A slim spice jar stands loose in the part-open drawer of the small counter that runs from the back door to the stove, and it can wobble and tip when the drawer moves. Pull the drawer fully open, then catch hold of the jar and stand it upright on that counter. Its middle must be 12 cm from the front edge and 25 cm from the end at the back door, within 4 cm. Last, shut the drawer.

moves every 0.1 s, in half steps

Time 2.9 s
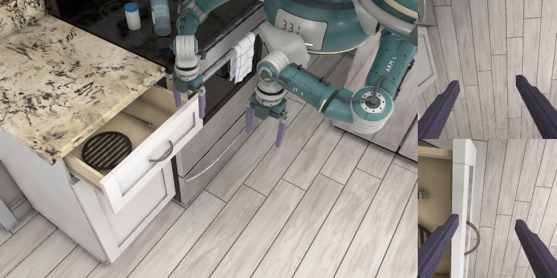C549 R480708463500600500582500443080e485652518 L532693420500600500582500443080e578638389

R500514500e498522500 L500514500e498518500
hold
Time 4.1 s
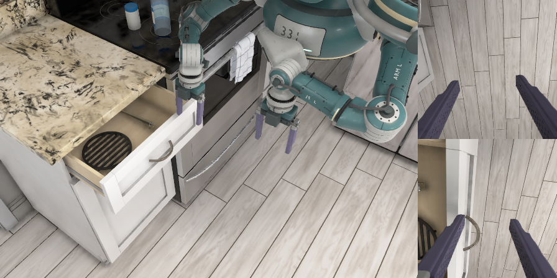C549 R479712458491600498582507443059e485657515 L540695416500600500582500443080e584640385

R481534447492498529465 L584500451
R472546441491498535500 L593500446
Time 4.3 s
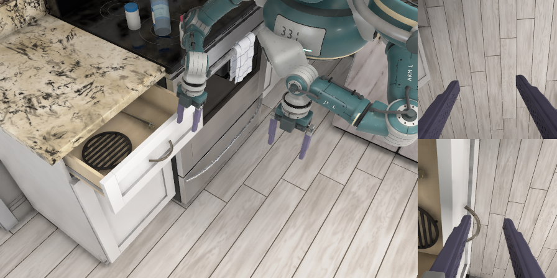C549 R477716453480598496581514444041e487660512 L549695410499600500582501443080e594640382

R462556439492498537500 L594502444
R450566448492496535500 L594502444
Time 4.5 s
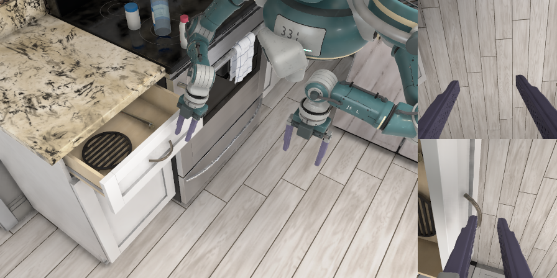C549 R473722446468594493579523444028e489664507 L558695405499600500582501443080e606638380

R445568460491496531500 L591500448
R450566477493498521500 L579500456
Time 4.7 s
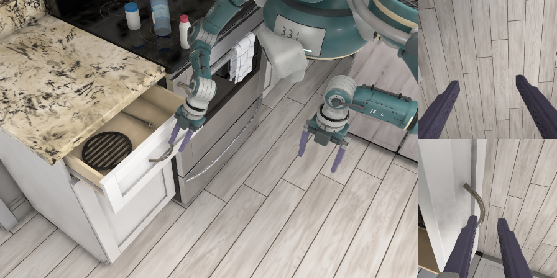C549 R467729443459591490578529444028e491666504 L567695400499600500582501443080e618635381

R459560489 L566500461
R466552497499500504500 L545500473
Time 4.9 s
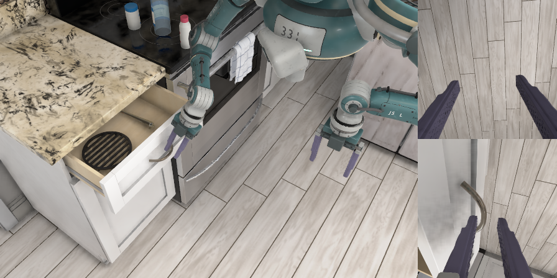C549 R463735442457590490577531444028e492667502 L574695396500600500582500443080e626632382

R474542498500500502472 L528502484
R484530499 L512502492
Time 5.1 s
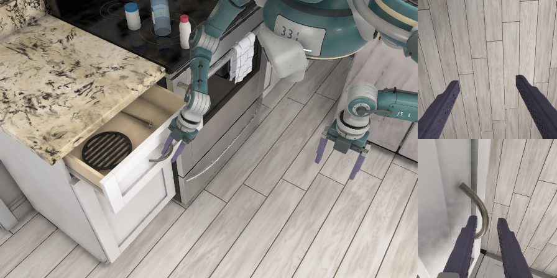C549 R461739442456589490577531444028e493668501 L576695395500600500582500443080e630631384

R488520499 L505500497
hold
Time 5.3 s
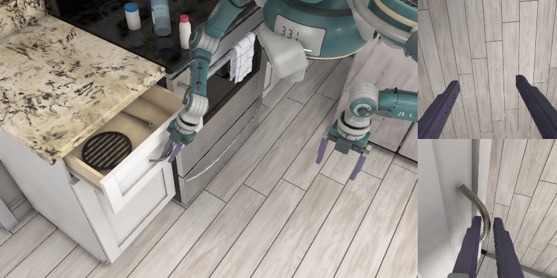C549 R459740442456589490577532444012e493668500 L576695395500600500582500443080e631631384

hold
hold
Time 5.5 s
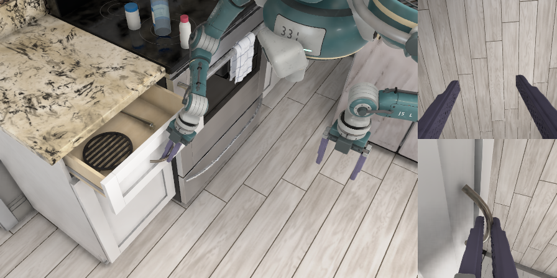C549 R460740442456589490577531444009e493668500 L576695395500600500582500443080e631631384

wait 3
R505504495
R512504492
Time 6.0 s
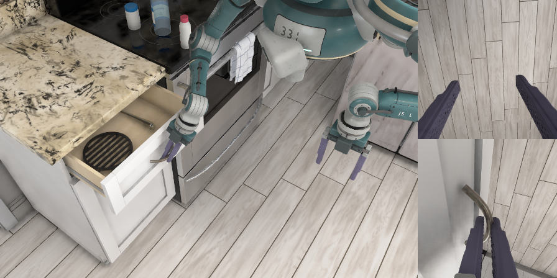C549 R460740442456589490577531444009e493668500 L576695395500600500582500443080e630631384

R522504482
R534504475
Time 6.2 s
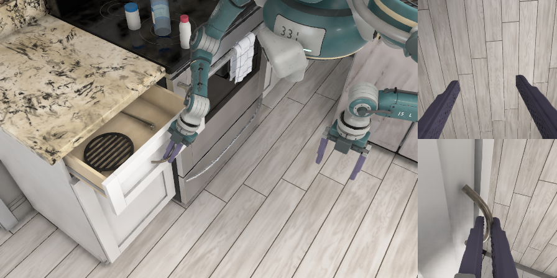C549 R461740441456589490577532444009e494668499 L576695395500600500582500443080e630631384

R546504465
R556504459
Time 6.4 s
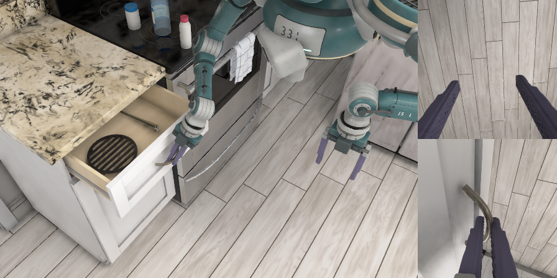C549 R465740438455589490576532444009e496670496 L576695395500600500582500443080e630631384

R565504453
R570504450
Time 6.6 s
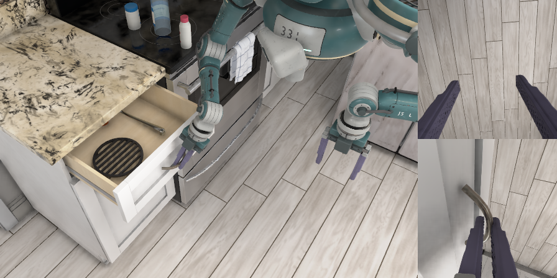C549 R471740433455589491576533444009e499671492 L576695395500600500582500443080e630631384

R572504448
R572504448
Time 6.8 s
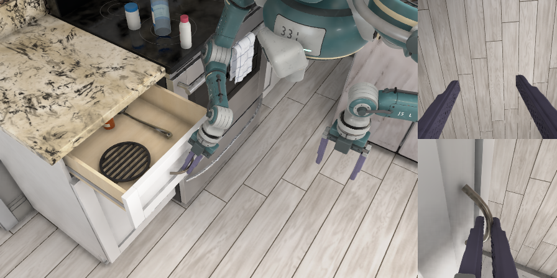C549 R478740429455589491576533444009e503673488 L576695395500600500582500443080e630631384

R572504448
R572504448
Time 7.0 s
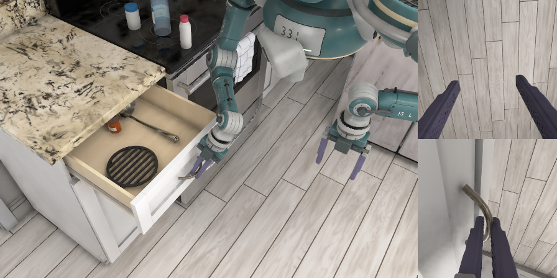C549 R485740424455589491576533444009e507673483 L576695395500600500582500443080e630631384

R571504448
R571504448e536492448
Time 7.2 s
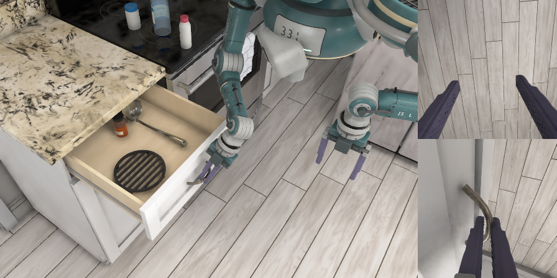C549 R491740419455589491576533444009e512673478 L576695395500600500582500443080e630631384

R568504451
R563504454
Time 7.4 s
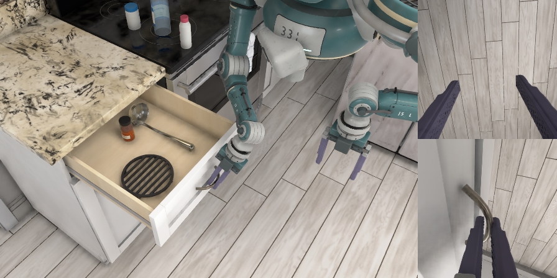C549 R498740414455589490576533444009e515672472 L576695395500600500582500443080e630631384

R553504462
R541504470
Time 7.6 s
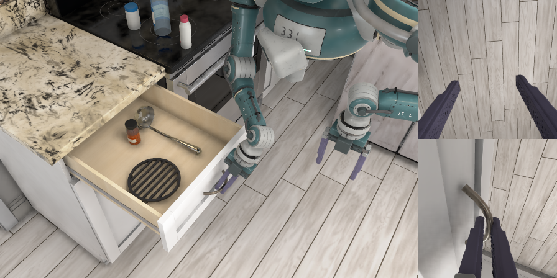C549 R503740410455589490576532444009e519670468 L576695395500600500582500443080e630631384

R527504481
R517504487
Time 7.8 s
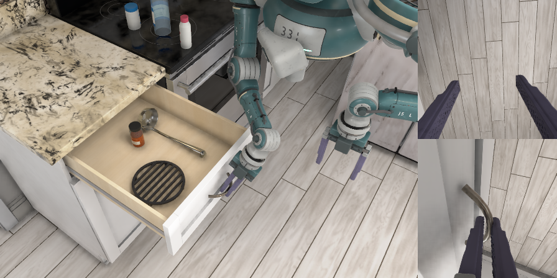C549 R506740408455589490576532444009e521669465 L576695395500600500582500443080e630631384

R509504494
hold
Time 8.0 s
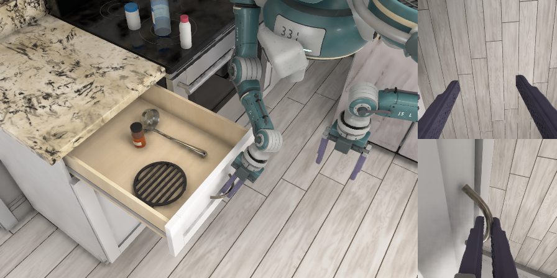C549 R507740407455589490576532444009e522669464 L576695395500600500582500443080e630631384

hold
hold
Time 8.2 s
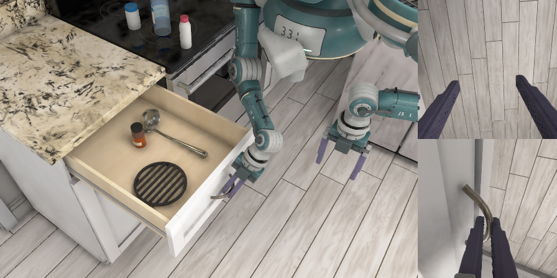C549 R508740407455589490576532444009e522669464 L576695395500600500582500443080e630631384

Re489500502
Re480496498
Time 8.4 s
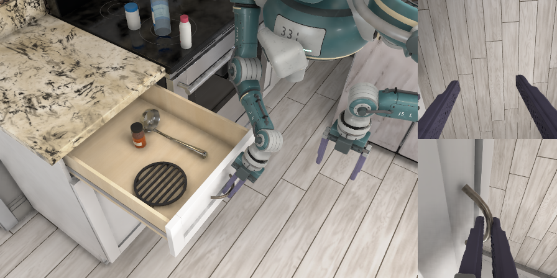C549 R508740407456589490576532444009e522669464 L576695395500600500582500443080e630631384

Re473492494
Re471490492
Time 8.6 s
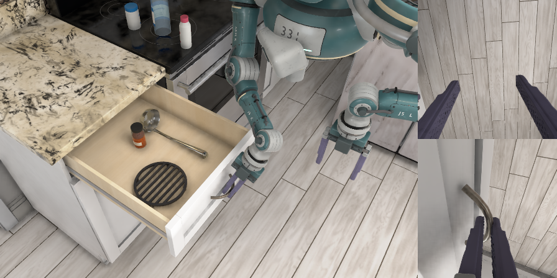C549 R508740407456589490576532444009e519668463 L576695395500600500582500443080e630631384

Re470490489
R502504500e474490488
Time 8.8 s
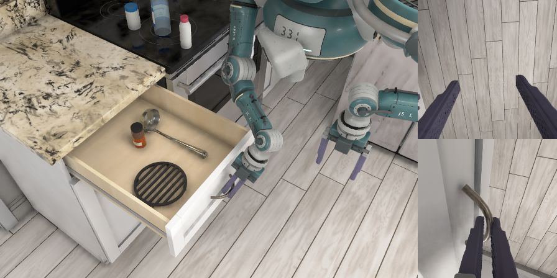C549 R508740407456589490576532444009e517667462 L576695395500600500582500443080e630631384

R505504497e486490491
R509504496e500494492
